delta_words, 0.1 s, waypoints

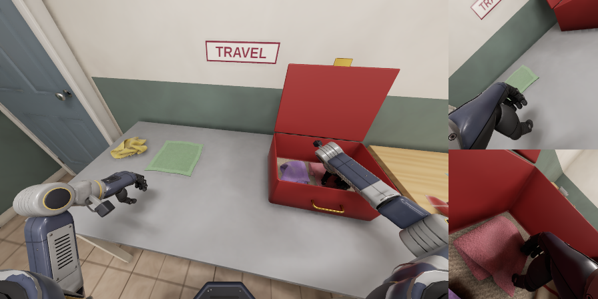R 494 577 412, 2 100 0, 100 -2 7, 49, tips 15 15 124, 21 79 126, 4 79 125, -12 80 121, -27 82 110. L -307 475 289, 5 99 13, -34 14 -93, 32, tips 15 -23 124, 21 -70 125, 4 -71 125, -13 -71 122, -28 -73 110. Base. Head 0 42. Camera 1406, 0 67 74, 100 0 0

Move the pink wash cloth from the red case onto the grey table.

R down 2 tipaway 0 close 10t500505500i500495500m500495500r500495500l500497500 L down 1 tipaway 0 open 1t500500500i500499500m500499499r500501500l500500500 B500499500 E503500
